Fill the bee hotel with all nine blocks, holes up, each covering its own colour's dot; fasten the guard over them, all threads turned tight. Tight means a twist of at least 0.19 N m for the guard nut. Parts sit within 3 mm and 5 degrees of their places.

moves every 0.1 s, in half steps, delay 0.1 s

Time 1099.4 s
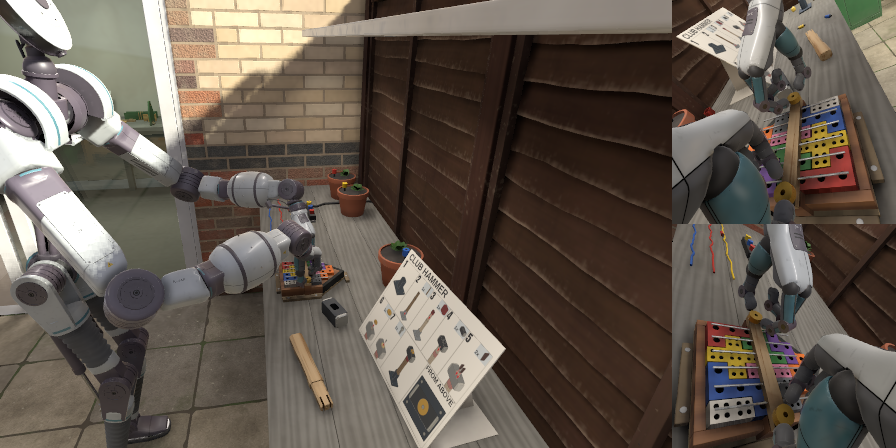C525 R479688535500600500544500590014t524534633i526583636m509554592e390635432 L472689578500600500443500582015t524466634i526417635m509445593e352638632

hold
Rt500502500i501497499 Lt500498499i500502500
Rt500506500i501494500 Lt500494499i501506500
R500502502t500509500 L500502502t500491500
Rt500508500i501495500 Lt500492500i500505500
R500502500t500498499i500498498 Lt500504500i500505500
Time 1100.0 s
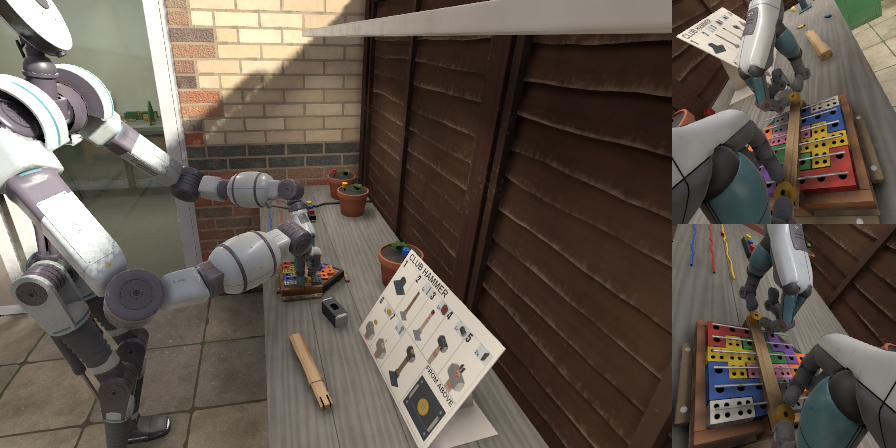C525 R479688536500600500544500590006t524539634i526578636m509554592e391634432 L472688579500600500443500582007t524461633i527422635m509445593e352638632

Rt500499498i500497498m500500498 L502502498502500500500t500501498i500503498m500500499
R502502500500506500500t501502498i501494498m500500497 L502504498502506500500m500500498
R500500498500520500500i501494498m500500496 L500502500500520500500t500498499i500503499m500500497
R498500498500532500500t500504499i501494498m500500497 L500500500500534500500
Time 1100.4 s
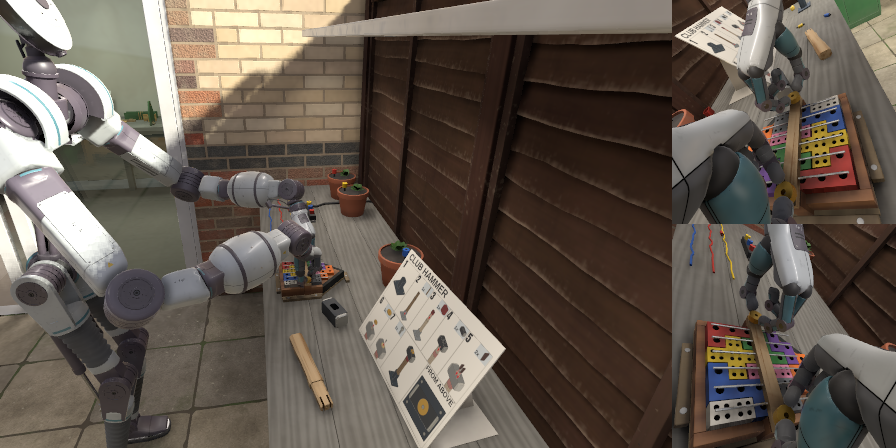C525 R479689536500600500547500588007t524538633i527577635m509554590e390635432 L472689579500600500445500584008t524463632i527424634m509445591e354637632

R498500498500538500500t501506498i501493497m500500497 L500500500500540500500t500498500m500500498
R500500498500534500500i501492497 L500500498500534500500i501504499
R500502498500520500500t502507497m500500498 Lm500500498
Ri501492497 L498502500500506500500i500503499
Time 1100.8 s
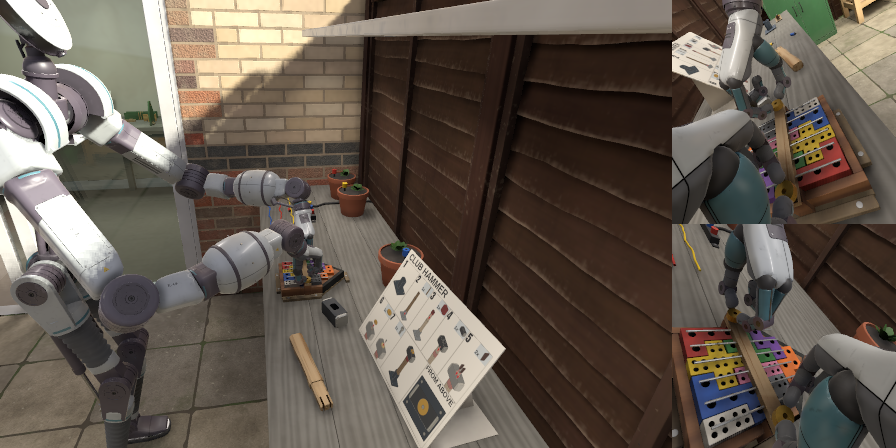C525 R479688536500600500566500575007t523538633i526576635m509554587e386639432 L472688578500600500467500594007t524463633i527425635m509445589e359634631

Rt502508497m500501498
R498502500t502509496i502491496
R498502500500502500500 Lm500500501
R498502500500506500500 L500502500500502500500
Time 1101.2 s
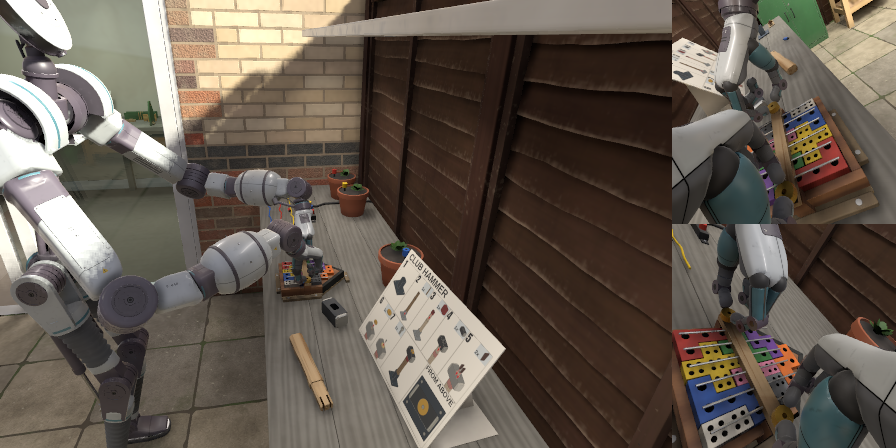C525 R479688535500600500567500574007t524538633i527576635m509555584e386639432 L472688578500600500468500595007t524463633i527424635m509445588e359634630

R498502500500510500500t502510496i501489496m500500499 L498504500500504500500
R498502500500510500500 L498504500500504500500
R498502500498510500500t503512495i502488495m500500498 L498502500500504500500
R498502500498512500500 L500502500502504500500
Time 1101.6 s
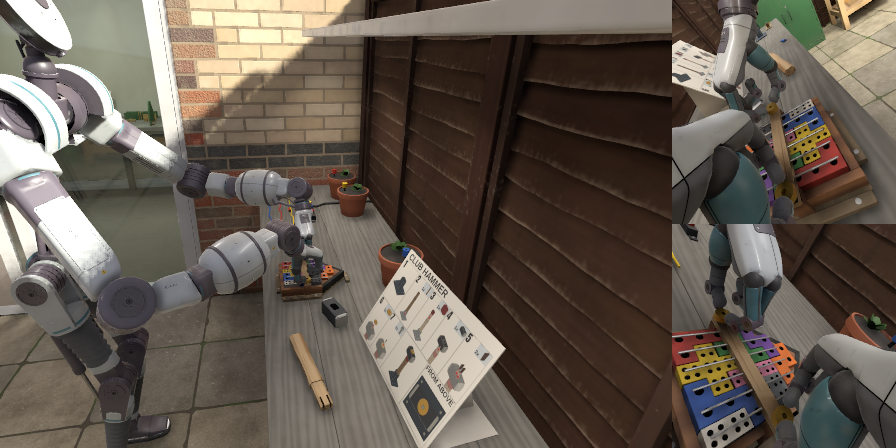C525 R479688535500600500572500569007t523538633i526576635m509555583e385640433 L472688578500600500470500595008t524463633i527424635m509445588e360633630

R498502500500510500500 L500504502502504500500
R498502500500506500500t504513494i502487494m500500499 L500504502500504500500
L500502502500504500500
Rt504514493i502486493m500500498 L500502500500504500500
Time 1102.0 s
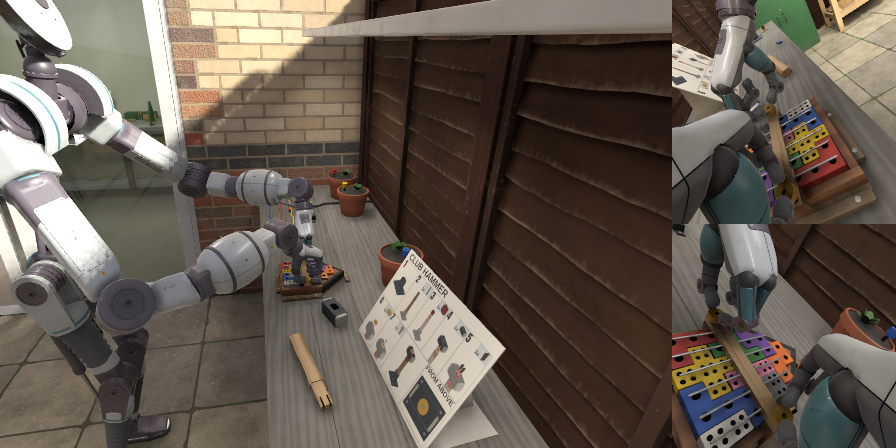C525 R479688535500600500575500566007t523538633i527576636m509555582e384641434 L472688578500600500473500596008t524463633i527424635m509445588e361633630

L498504500500504500500
Rt504515493i502485493 L498504500500504500500
L498504500500504500500
Rt505516492i503485492m500501499 L500504502500504500500
